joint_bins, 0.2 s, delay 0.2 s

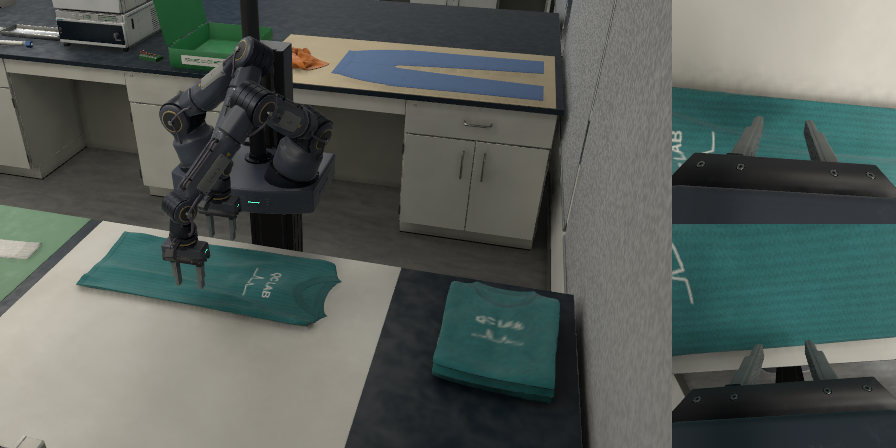R joints -82 71 -52 121 64 40 -14, 303 8 71, 0 -1 -100, 2 -100 1, 53. L joints -22 64 -4 77 -21 48 35, 533 16 67, 0 0 -100, 1 -100 0, 53. Torso joints 573. Base. Camera 1796 743 1128, -82 -22 -53, -26 97 0

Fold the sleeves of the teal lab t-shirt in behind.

134 133 136 126 136 120 122 124 129 134 127 126 127 123 128 123 128 128 128 128
